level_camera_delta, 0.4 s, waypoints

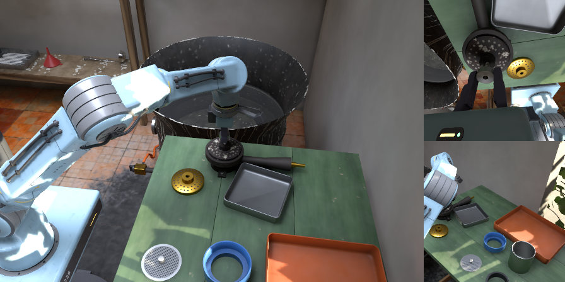R 34 643 726, 0 100 0, -7 0 -100, 28. Camera 759, 0 67 74, 100 0 0

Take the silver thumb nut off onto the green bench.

R489479473500507500472
